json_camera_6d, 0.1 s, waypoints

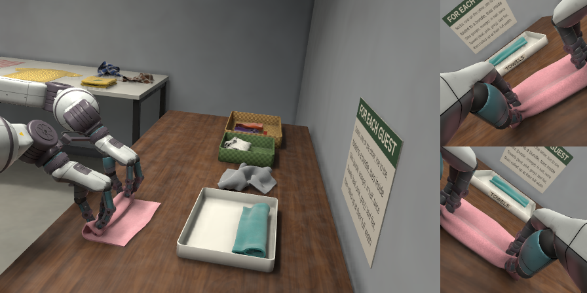R -314 188 1068, 7 95 30, 99 -4 -11, 5, tips 22 37 154, 31 62 155, 6 64 155. L -283 131 1235, 7 95 30, -97 -1 24, 5, tips 22 -41 155, 31 -66 156, 6 -66 155. Base. Camera 1402, 9 -94 -33
{"right": {"position": [-0.314, 0.188, 1.068], "rotation": [0.094, -0.307, 0.947, 0.993, -0.041, -0.111], "gripper": 0.005, "thumb": [0.022, 0.037, 0.154], "index": [0.031, 0.062, 0.155], "middle": [0.006, 0.064, 0.155]}, "left": {"position": [-0.283, 0.131, 1.235], "rotation": [-0.228, 0.309, -0.923, -0.971, -0.005, 0.238], "gripper": 0.005, "thumb": [0.022, -0.041, 0.155], "index": [0.031, -0.066, 0.156], "middle": [0.006, -0.066, 0.155]}, "base": [0.000, 0.000, 0.000]}

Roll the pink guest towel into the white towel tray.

{"right": {"position": [-0.306, 0.181, 1.063], "rotation": [0.093, -0.317, 0.944, 0.995, 0.070, -0.075], "gripper": 0.000, "thumb": [0.023, 0.057, 0.149], "index": [0.030, 0.053, 0.151], "middle": [0.006, 0.059, 0.152]}, "left": {"position": [-0.277, 0.125, 1.232], "rotation": [-0.227, 0.304, -0.925, -0.973, -0.116, 0.201], "gripper": 0.000, "thumb": [0.023, -0.059, 0.149], "index": [0.029, -0.056, 0.152], "middle": [0.006, -0.060, 0.153]}, "base": [0.000, 0.000, 0.000]}
